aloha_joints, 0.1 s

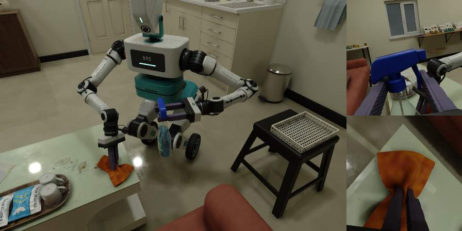R joints 59 17 -78 87 -136 72 -15, 536 6 25, 36 18 -92, 93 -13 34, 9. L joints -37 56 29 134 136 -31 108, 406 205 318, 62 -78 0, -78 -62 0, 61. Torso joints 20. Base. Camera 1013 574 822, -72 -36 -59, -43 90 -2
[-0.651, 0.974, 0.508, 2.330, 2.373, -0.537, 1.881, 0.48, 1.023, 0.288, -1.361, 1.514, -2.369, 1.261, -0.260, 0.07, 0.020, 0.000, 0.000, 0.000]

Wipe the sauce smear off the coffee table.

[-0.650, 0.975, 0.508, 2.331, 2.375, -0.536, 1.880, 0.46, 1.033, 0.391, -1.360, 1.530, -2.336, 1.251, -0.329, 0.05, 0.020, 0.000, 0.000, 0.000]
